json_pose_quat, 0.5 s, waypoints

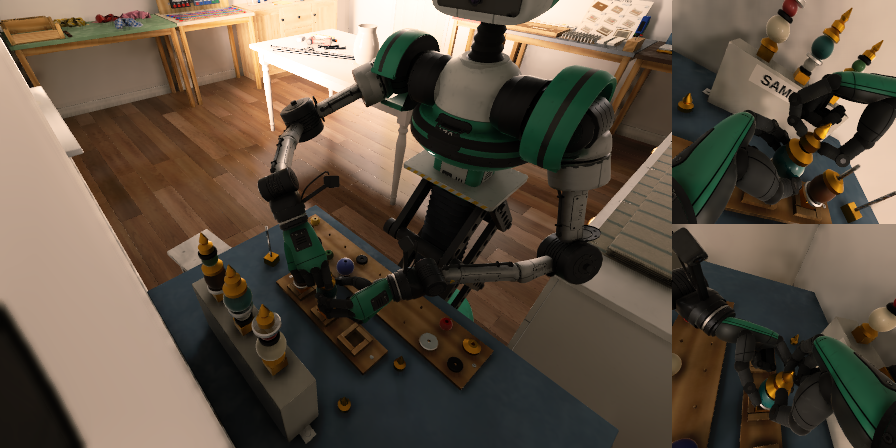R 496 14 134, -22 13 -97, 43 90 3, 10, tips 17 29 106, 18 64 107, 6 43 70, -10 40 63, -21 39 56. L 496 19 95, 31 -89 -33, -94 -33 1, 38, tips 15 -17 125, 24 -70 126, 6 -69 126, -10 -43 56, -22 -42 51. Base. Camera 797 381 702, -50 -56 -66, -75 66 1
{"right": {"position": [0.496, 0.014, 0.134], "rotation": [0.125, -0.215, -0.968, -0.041], "gripper": 0.010, "thumb": [0.017, 0.029, 0.106], "index": [0.018, 0.064, 0.107], "middle": [0.006, 0.043, 0.070], "ring": [-0.010, 0.040, 0.063], "little": [-0.021, 0.039, 0.056]}, "left": {"position": [0.496, 0.019, 0.095], "rotation": [0.338, 0.668, -0.470, 0.468], "gripper": 0.038, "thumb": [0.015, -0.017, 0.125], "index": [0.024, -0.070, 0.126], "middle": [0.006, -0.069, 0.126], "ring": [-0.010, -0.043, 0.056], "little": [-0.022, -0.042, 0.051]}, "base": [0.000, 0.000, 0.000]}

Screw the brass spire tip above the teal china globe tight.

{"right": {"position": [0.495, 0.014, 0.134], "rotation": [0.091, -0.652, -0.746, -0.096], "gripper": 0.000, "thumb": [0.018, 0.039, 0.102], "index": [0.020, 0.051, 0.102], "middle": [0.006, 0.043, 0.065], "ring": [-0.010, 0.041, 0.057], "little": [-0.021, 0.041, 0.052]}, "left": {"position": [0.496, 0.019, 0.096], "gripper": 0.023, "thumb": [0.018, -0.048, 0.116], "index": [0.022, -0.054, 0.121], "middle": [0.006, -0.056, 0.121], "little": [-0.021, -0.041, 0.052]}}
